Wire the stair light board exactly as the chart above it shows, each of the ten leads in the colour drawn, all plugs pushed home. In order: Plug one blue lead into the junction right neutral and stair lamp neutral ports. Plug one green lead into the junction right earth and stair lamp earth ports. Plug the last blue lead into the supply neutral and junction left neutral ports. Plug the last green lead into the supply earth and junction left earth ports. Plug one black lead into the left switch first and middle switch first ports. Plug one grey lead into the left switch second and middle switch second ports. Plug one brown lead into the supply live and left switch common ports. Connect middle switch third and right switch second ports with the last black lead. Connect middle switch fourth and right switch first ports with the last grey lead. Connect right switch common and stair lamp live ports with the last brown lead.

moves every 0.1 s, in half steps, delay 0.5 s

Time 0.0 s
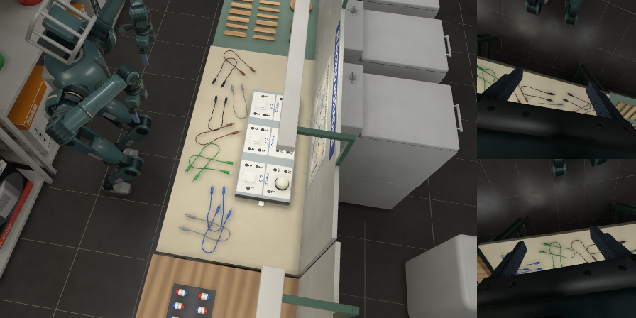C562 R405813472500600500508500600110e353772419 L408808542499600500507500600110e384767612

hold
R500496500 L500496500
R500484500e500484500 L500484500e500484500
R500468500e500466500 L500468500e500466500
R500456500e500456500 L500456500e500456500
R500448500e501456502 L500448500e499456498
R500450500e501456502 L500448500e499456498
R500454500e500456500 L500454500e499456498
R500460500e500458500 L500460500e500458500
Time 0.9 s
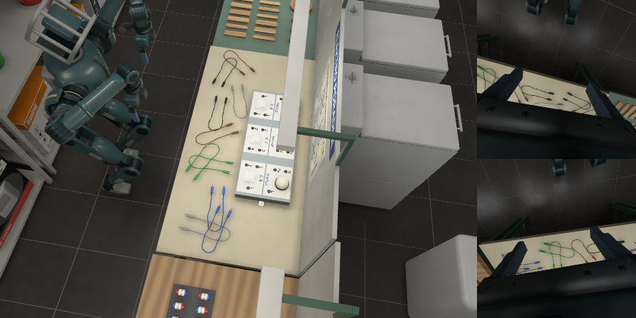C562 R405808471500600500508500600110e353768419 L408803542499600500507500600110e384763612

R500460500e500460500 L500462500e500460500
R500462500e500460500 L500462500e500460500
R500460500e500460500 L500460500e500460500
R500464500e500460500 L500462500e501460502
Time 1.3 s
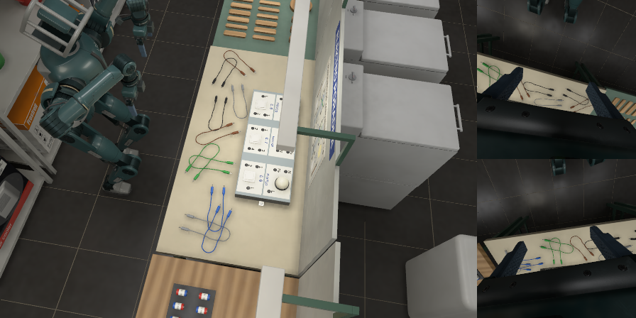C562 R406798471500600500508500600110e353759419 L408793542499600500507500600110e384753612

R500472500e501462497 L500472500e502462503
hold
hold
L500500500
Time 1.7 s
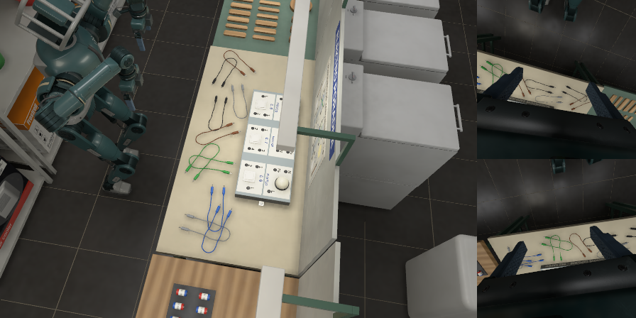C562 R406788472500600500508500600110e353750419 L408784542499600500507500600110e384744612

hold
hold
R500498500
B501499500
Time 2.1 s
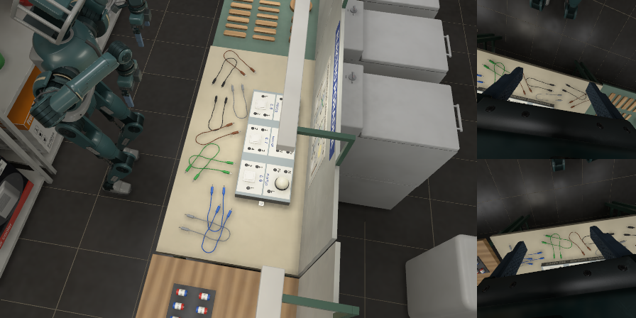C562 R406786471500600500508500600110e354745419 L408782542499600500507500600110e384740612

B502496499
B503493498
B504490497
B505488496
B507485495
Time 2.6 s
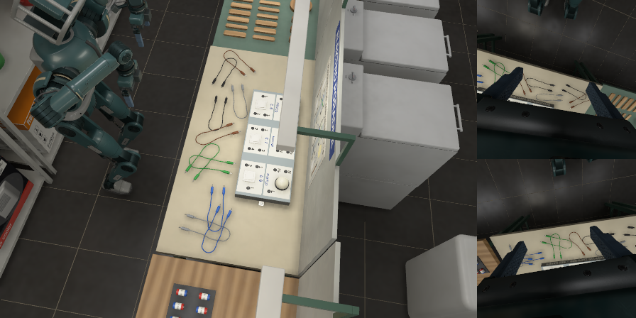C562 R406786471500600500508500600110e354745419 L408781542499600500507500600110e384740612

B508483495
B509480494
B510477493
B511475492
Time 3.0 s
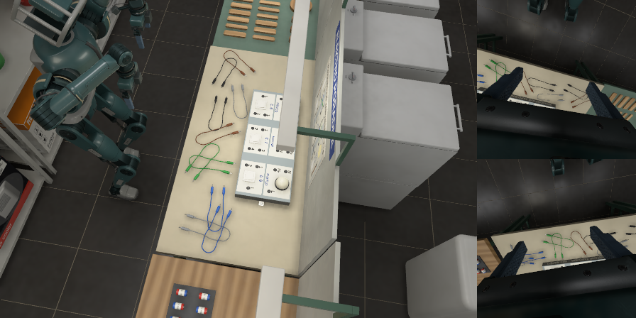C562 R406786467500600500509500600110e354745414 L409781537499600500508500600110e386740608

B512473492
B513471491
B514469490
B514467490
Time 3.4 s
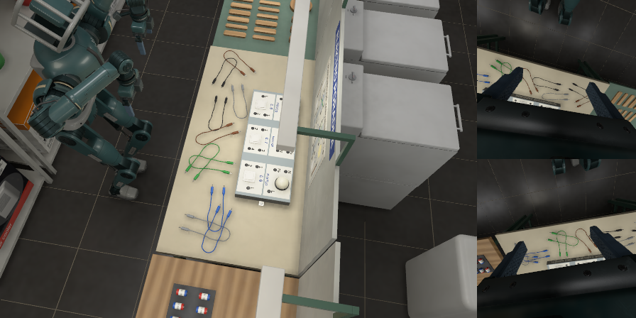C562 R408786458500600500511500599110e355745405 L412781529499600500509500600110e391740597

B515465490
B515464489
B516463488
B517462488
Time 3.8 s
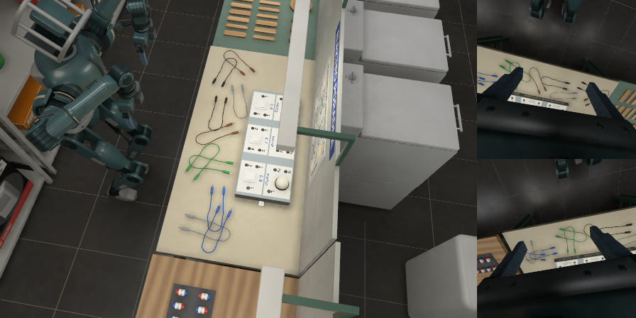C562 R411786443500600500513500599110e356745391 L416781514499600500512500599110e397740583

B517461488
B517461488
B517460488
B518460488
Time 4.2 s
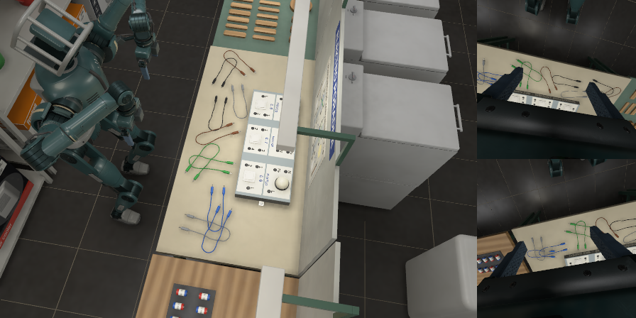C562 R413786424500600500516500599110e357745374 L421781495499600500515500599110e404740564

B518460488
B518461488
B517461488
B516461488
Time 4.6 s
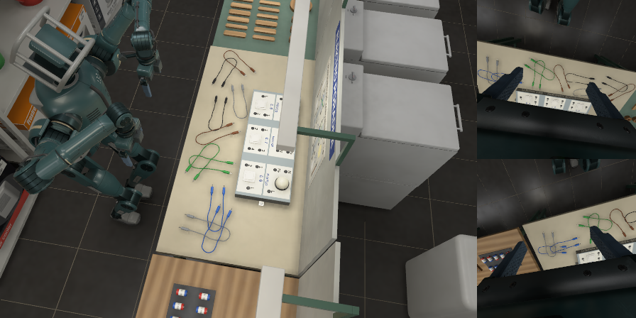C562 R415786403500600500520500598110e357745355 L426781473499600500519500598110e411740543

B516462488
B516463489
B516465489
B515466490
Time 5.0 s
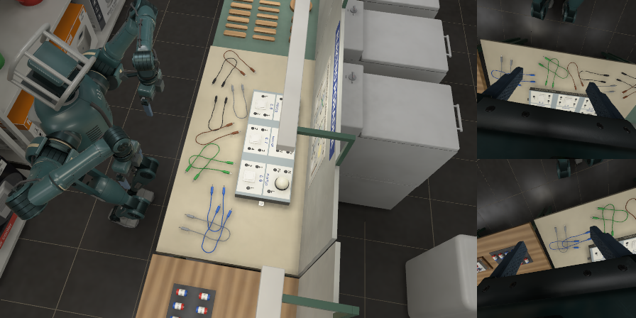C562 R417786382500600500524500597110e357745336 L430781452499600500522500597110e418740522

B514467490
B514469491
B513471491
B512474492
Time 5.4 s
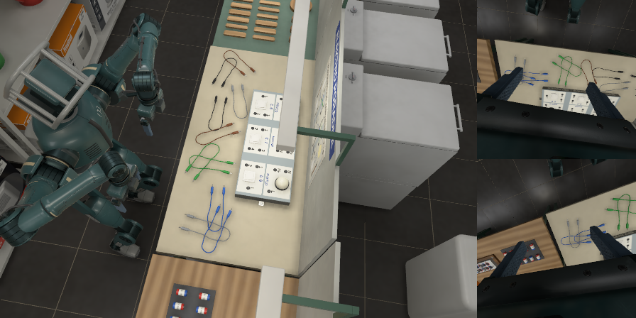C562 R417786360500600500527500596110e356745318 L433781429499600500526500597110e423740502

B511476492
B510478493
B508480494
B507483495
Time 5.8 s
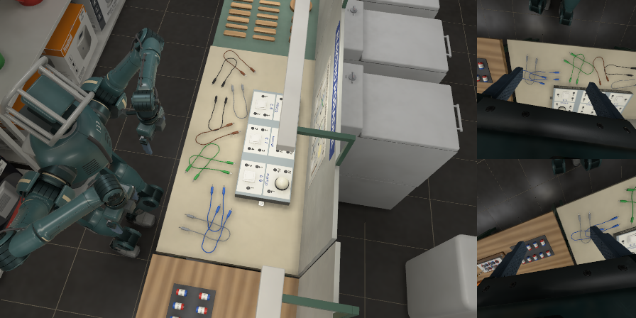C562 R417786345500600500530500595110e355745303 L434781413499600500529500596110e427740485

B506486495
B506488496
B504491497
B503494499
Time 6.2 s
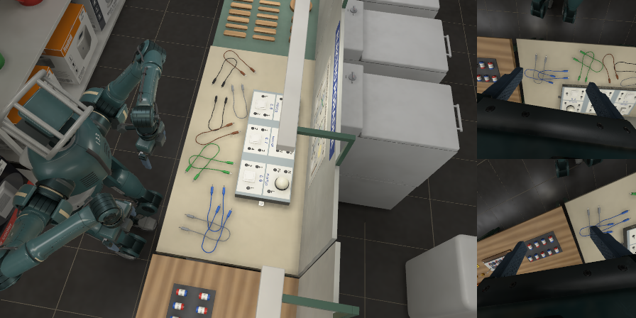C562 R417786332500600500532500595110e353745292 L436781400499600500531500595110e430740472

hold
hold
hold
hold
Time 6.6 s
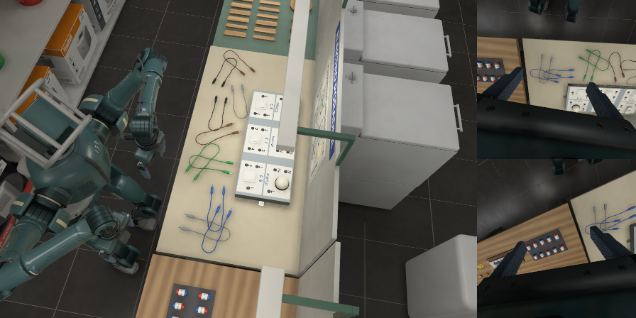C562 R416786325500600500533500594110e352745287 L436781392499600500532500595110e431740466

hold
R513514499496512498460 L544480492490502476460
R527528498495522496460 L592458486481504450460
R532534499494528494460 L614438487479504438460e479486522
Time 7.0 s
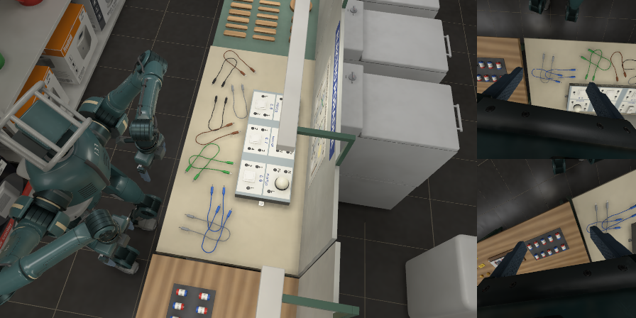C562 R416786323500600500533500594110e353745286 L436781391499600500532500595110e431740465

R535536500493528493461e528508499 L619424491478504434460e477486524
R535538500493530493500 L619406495482506429460e478490525
R536540501495530491500 L620396501486508424460e482494525
R534538502494530490500 L617388508491508424460e485496526
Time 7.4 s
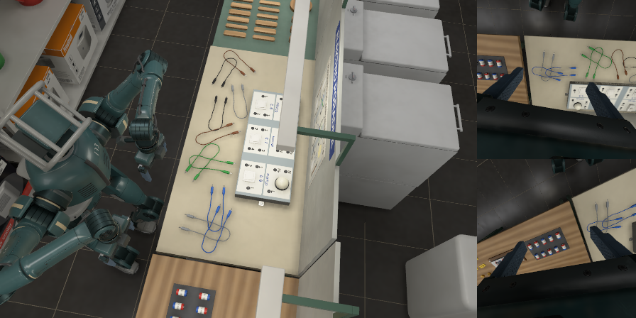C562 R419789323502600498541501591098e354745286 L446777390517598493534501594096e430739467

R534538505494530487500 L613382515495508423463e489500523
R535540504496530486500 L606378520503508421500e492502521
R535540504497530488500 L597378520509508419500e498506520
R534540505499530487500e529508506 L586382522516508420500e502506518
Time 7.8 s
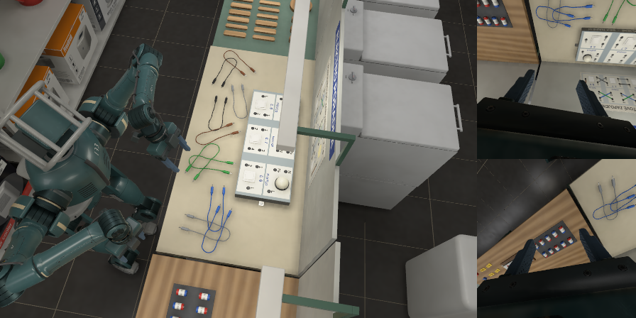C562 R426796323505600493558503581067e360745288 L468761389556580481537496593064e426737471

R535538507498530485500e529518498 L576386524524506417500e502510515
R535538507500530484500 L561388523531502417500e505510511
R533538508501530483500 L549392526540496419500e510512508
R532538511504530483500 L537398526545490421500e511512507
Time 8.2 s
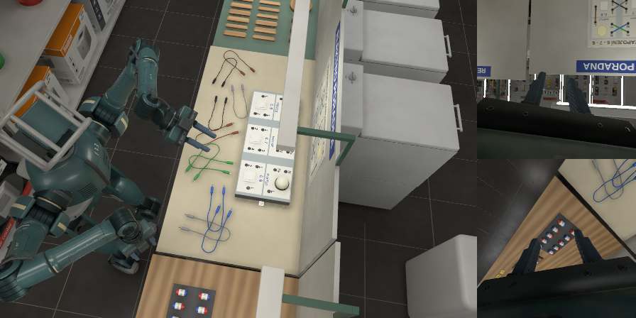C562 R434805324513598487577499564059e365744291 L494733392592531475534472590024e424737476

R532538511506528482500 L525406525551486422500e513512506
R532538511506526482500e526516500 L516416523557480425500e512512504
R531536512506524482500e529528494 L509426523561474427500e512514504
R529534513508524483500 L507440519561468432500e513512502
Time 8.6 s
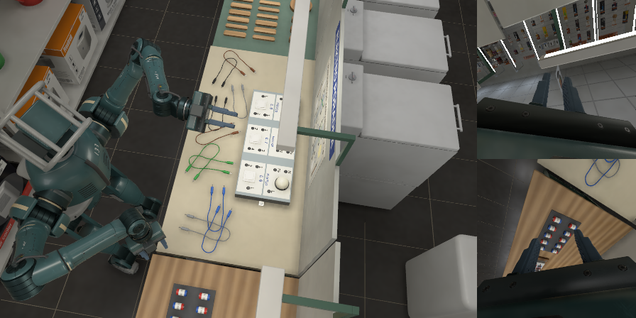C562 R441813325519597483588491547059e371746292 L507712397596487474514443581023e425739478

R527534514511522484500 L506452517563462438500e510510501
R526532515509520485500 L508464516562458444500e515516502
R522530512508518486500 L512478516556460454500e517520504
R514518508506512491500 L511490510534476472500e509512504
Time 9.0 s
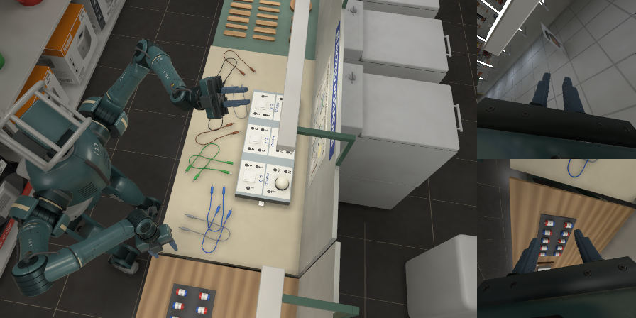C562 R448821328528594481593478528059e377750293 L512693402580448470467421551023e428741479

L502496503513492490500e503504501
hold
hold
hold
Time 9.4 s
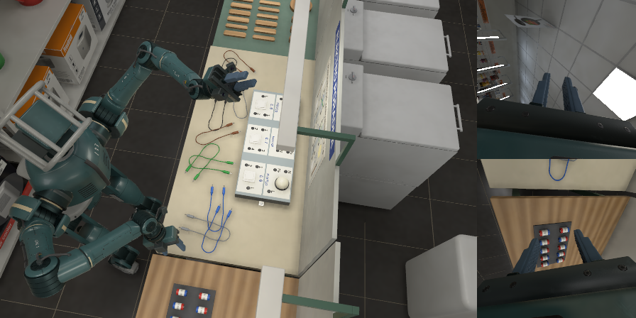C562 R455829331537591482593464509059e382752294 L514683406561432459424436494023e431744479

hold
R502510511503502498500 L512548458526510519500
R506520522507504496500 L520598417551520537500
R508524525507506496500 L515626413560524545500
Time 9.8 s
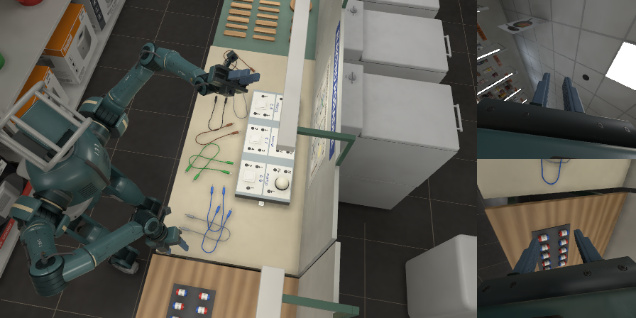C562 R455830331538591483593463506059e382752294 L515682407559432457421440487023e431745479

R508524525509506495500 L503636425563524546500
R507522526510506494500 L484640444563524546500
R506522529510508494500 L477652458567524544500
R509524541515512491500 L497688469582518530500
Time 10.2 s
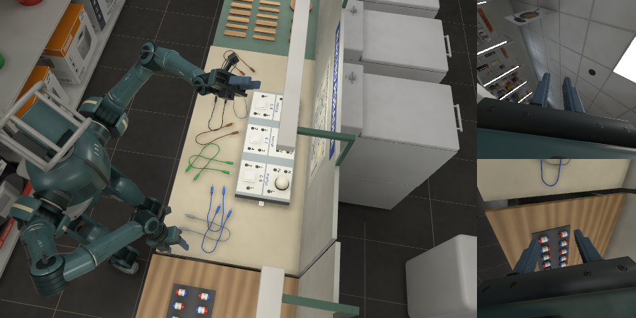C562 R456832334539591485592461503059e384753295 L517696396564455438431430479023e431745480

R512528558524516485500 L526724477599514512500
R514530564528518485500e527518514 L530742491605518503500
R511526564531520486500e526520512 L517740508605524506500e546528441
R509520565536522485500e524528504 L501732525601530511500e550540439
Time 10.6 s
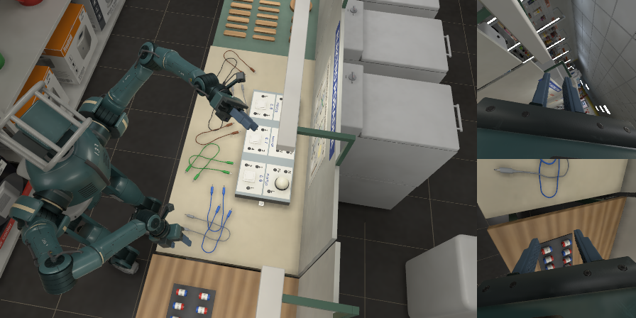C562 R458837340543590489590457495059e388755296 L514728385557512419449428453023e430744480

R509518565538522486500 L490726537598534515500e548548433
R506516564540522489500 L476718545596538519500e547560431
R505512565543524490500 L466708551594540522500e545572428
R504510563546524491500 L456696558589544527500e541580426
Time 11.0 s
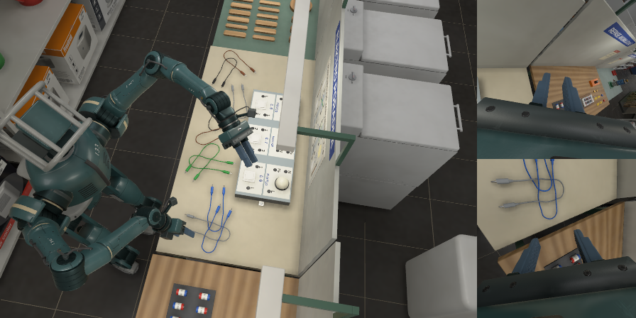C562 R460843352551586500583451476059e393759299 L518773384546564439443469424023e438748469

R503510562548524494500 L449686562587546531500e534590425
R499510559550526497500 L443672563582546534500e527602429
R496510559554528500500 L438658564579548536500e518612433
R495508553555528502500 L434642561577548537500e505612431
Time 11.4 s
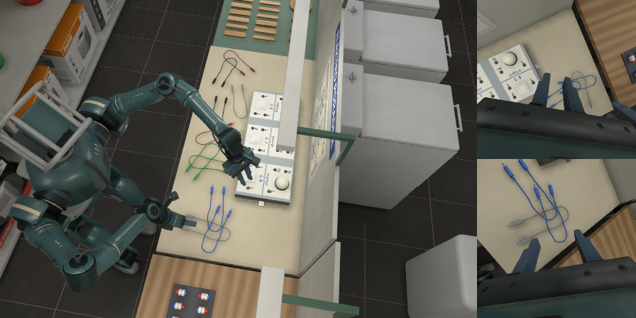C562 R462846368561577517571457444059e398769298 L512825396520598496420514442023e448761454

R497504544551526504500 L435624551570546534500
R498502527533516503500 L459586530542528523500
R499502510512506500500 L486552511514510508500
L499536503e498532497
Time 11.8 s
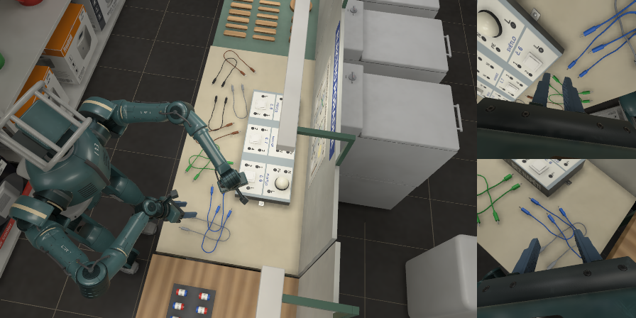C562 R462848380566568531559478422059e402786296 L501857408504590544403515479023e454783439

L502536499e497536499
L502530499e497532499
L500520500e498520497
L500510500
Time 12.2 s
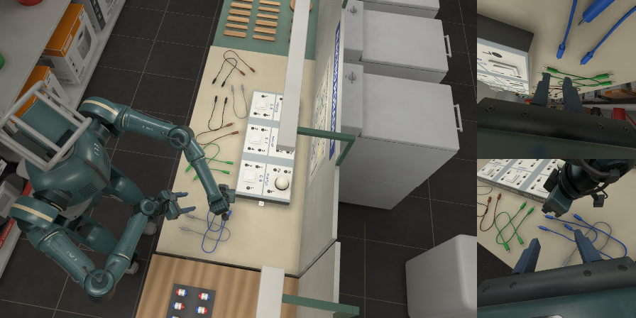C562 R461849386570560538548500412059e401799295 L492877415503571571400500504023e453799429

L499504498500500500500
hold
hold
hold
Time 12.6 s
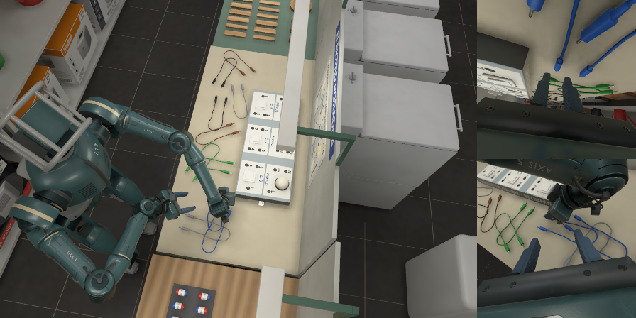C562 R461849386570560538548499412059e401799295 L492883415503571570400500504023e452805429

L501502502
L504508502500498500500
L504510502
L501510502
L500510500
L500510500
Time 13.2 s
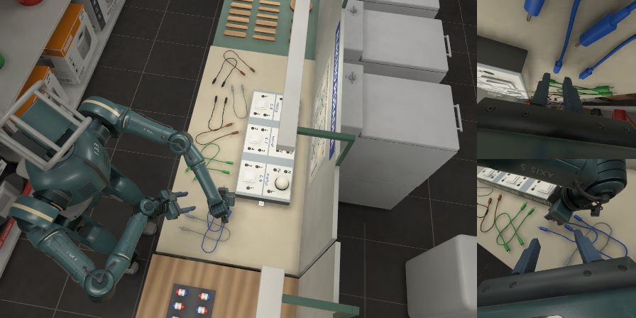C562 R461849386570560538548499412059e401799295 L492883415503571570400500504023e452806428

L500510500
L500510500
L500510500
L500510500
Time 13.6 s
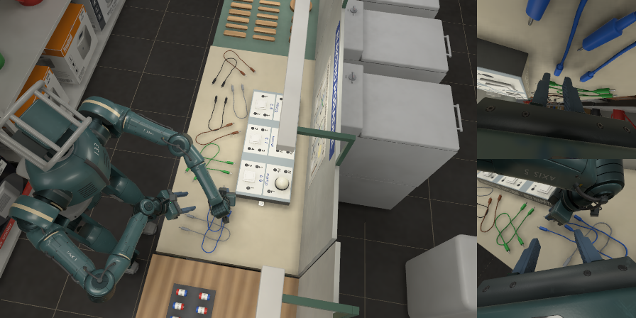C562 R461849386570560538548499412059e401799295 L492886415502571570400500503023e451808427

L500510500
L500510500
L500510500
L500500500
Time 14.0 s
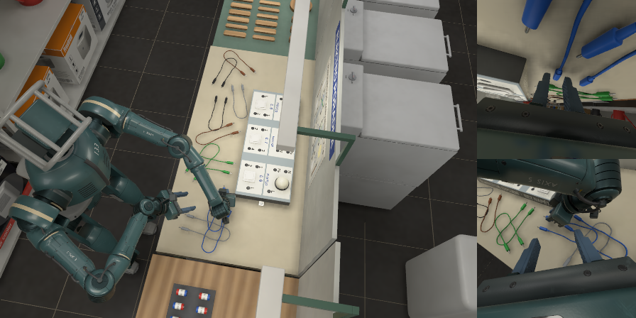C562 R461849386570560538548499412059e401799295 L492888415503571570400500503023e451810427

hold
hold
hold
hold
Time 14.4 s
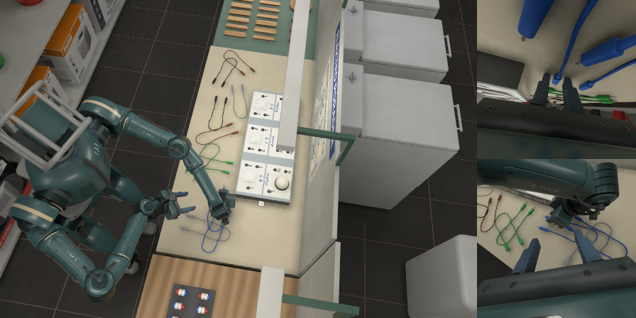C562 R461849386570560538548499412059e401799295 L492890415503571571400500503023e450811426

hold
hold
hold
L501498502500500500477
hold
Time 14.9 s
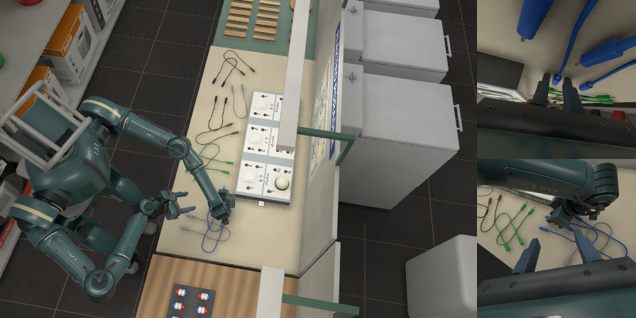C562 R461849386570560538548499412059e401799295 L492890415503571570400500503023e450811426

L500500500
hold
L499500498
L500490500
L500478500498500501500
L497458502491496501500
L492438502481492500500
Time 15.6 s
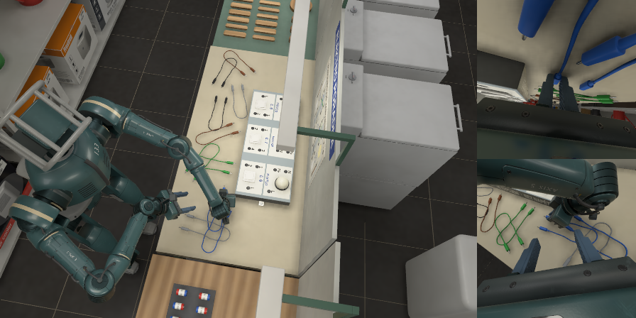C562 R461849386570560538548499412059e401799295 L492889415503571570400500503011e450811426

L486416504465484500500
L479402504452478499500
R499500503 L474392504440472494500
R501502506 L471386506432470492500
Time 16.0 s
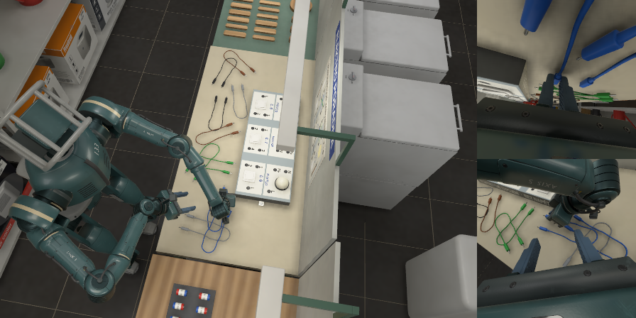C562 R461849386570560538548499412059e401799295 L492886415502572570400500503011e452806430

R504504510500498500500 L470382509430468489500
R505506516 L470380509432466485500
R506508522500498500500 L471380506436466480500e435474638
R510510527500496500500 L474380507441466477500
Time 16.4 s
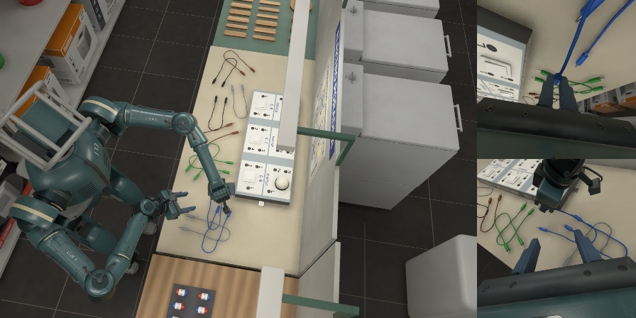C562 R461849386570560538548499412059e401799295 L488865416496591541401501488011e456787455

R511514533 L474380507446466477500
R512516535500496500500 L476384507450468476500
R512514535500496500500e518508529 L480396505460472477500
R512512530502496499500e516502526 L483408503469474479500
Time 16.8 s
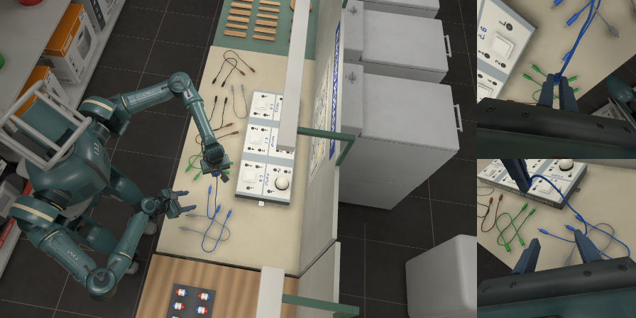C562 R462850389570560539549500413059e403800297 L482843418502600497406501466011e445778489

R508510525502496499500e511502519 L488422503478478483500
R507508519500496500500e509508518 L490434504484480486500
R506506517e508508516 L491438501487482489500
R506506517500498500500e508506516 L493442500488484488500
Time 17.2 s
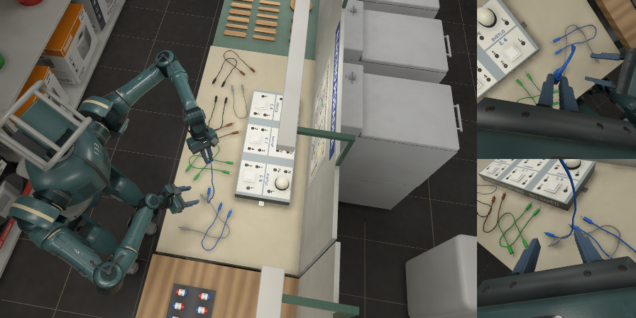C562 R465853397568560541552499415059e407803304 L477815419528588461419500442011e431779508

R505506516 L494448501491486489500
R505504511500498500500 L495456503492488491500
R502504508 L496468500494492494500
R503502505 L497480499495494496500
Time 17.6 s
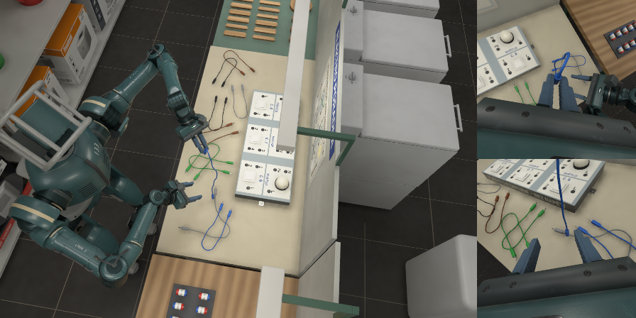C562 R467855401567560543554500416059e409804308 L474800419544578455429500429011e426778511

L500490500
hold
L500500500
hold
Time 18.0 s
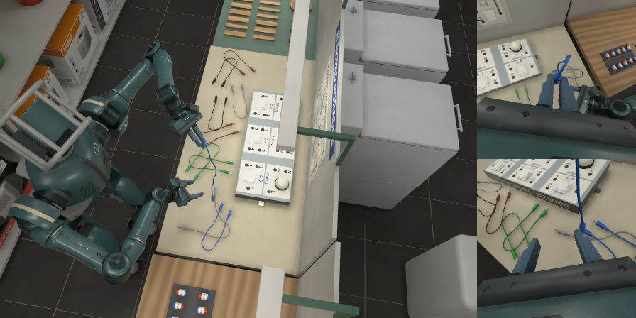C562 R468856404567560544555500417059e410804310 L473790419554572455436500423011e425776512

R500500500
hold
hold
hold
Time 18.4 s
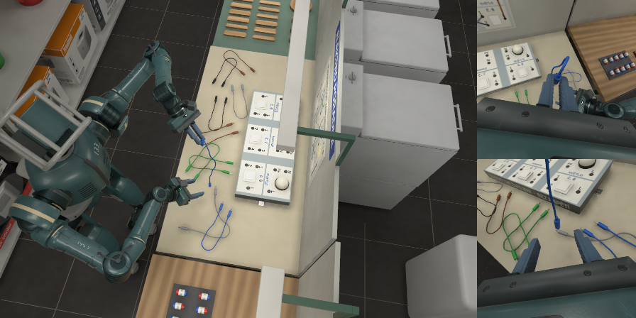C562 R468857405567560544555500417059e411805310 L473789419555571455437500422011e425776512

hold
hold
hold
hold
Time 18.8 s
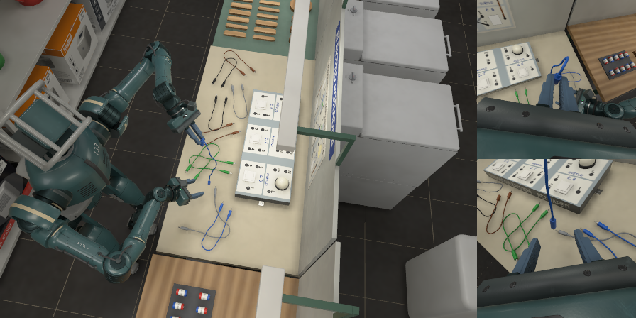C562 R468857405567560544555500417059e411805310 L473789419555571455437500423011e425776512

hold
hold
hold
hold
